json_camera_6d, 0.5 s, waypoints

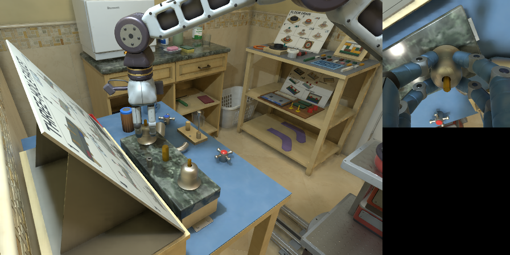R -125 4 663, -2 85 53, -18 -52 84, 16, tips 19 -16 146, 18 16 146, -18 18 146, -18 -16 146. Base. Camera 467, 3 -85 -52
{"arm": {"position": [-0.125, 0.004, 0.663], "rotation": [-0.984, 0.080, -0.160, -0.179, -0.519, 0.836], "gripper": 0.016, "thumb": [0.019, -0.016, 0.146], "index": [0.018, 0.016, 0.146], "middle": [-0.018, 0.018, 0.146], "ring": [-0.018, -0.016, 0.146]}, "base": [0.000, 0.000, 0.000]}

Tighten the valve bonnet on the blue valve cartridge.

{"arm": {"position": [-0.125, 0.004, 0.662], "rotation": [-0.963, -0.160, 0.219, 0.270, -0.498, 0.824], "gripper": 0.000, "thumb": [0.018, -0.009, 0.144], "index": [0.018, 0.005, 0.142], "middle": [-0.018, 0.004, 0.141], "ring": [-0.018, -0.006, 0.142]}, "base": [0.000, 0.000, 0.000]}
